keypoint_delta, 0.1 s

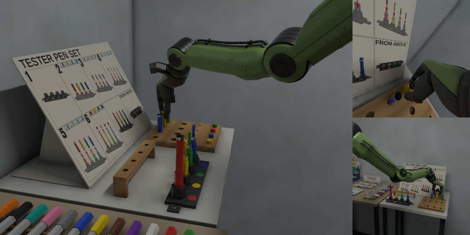R -29 294 941, -1 100 2, -33 -2 94, 14, tips 15 26 125, 15 67 126, 7 44 74, -10 40 66. Camera 1208, 1 31 95, 100 -3 0

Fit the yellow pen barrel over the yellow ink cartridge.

R500500500499500503501500495t500503500i500497500m500500500r500500500
